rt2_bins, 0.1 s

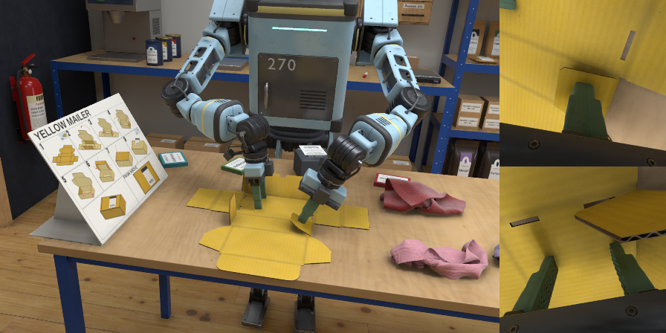R 453 -52 16, 0 15 -99, -100 3 0, 60. L 554 76 29, -1 -43 -90, 2 90 -43, 0. Base. Camera 1558 99 571, -91 -15 -38, -18 98 3

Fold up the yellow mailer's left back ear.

0 128 128 128 128 128 128 116 130 126 127 128 128 128 255 128 128 128
